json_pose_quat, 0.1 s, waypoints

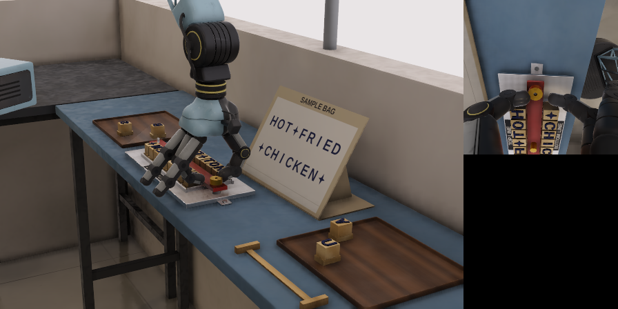R 389 -358 35, -2 1 -100, -85 53 2, 30, tips 0 -31 159, 30 122 159, 0 23 159, -30 125 157. Camera -702 -1038 535, 82 47 -33, 50 -87 0
{"arm": {"position": [0.389, -0.358, 0.035], "rotation": [0.005, 0.485, -0.875, -0.007], "gripper": 0.030, "thumb": [0.000, -0.031, 0.159], "index": [0.030, 0.122, 0.159], "middle": [0.000, 0.023, 0.159], "ring": [-0.030, 0.125, 0.157]}}

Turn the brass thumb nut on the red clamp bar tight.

{"arm": {"position": [0.399, -0.390, 0.034], "rotation": [0.005, 0.482, -0.876, -0.011], "gripper": 0.027, "thumb": [0.000, -0.024, 0.157], "index": [0.030, 0.126, 0.156], "middle": [0.000, 0.024, 0.160], "ring": [-0.030, 0.123, 0.159]}}
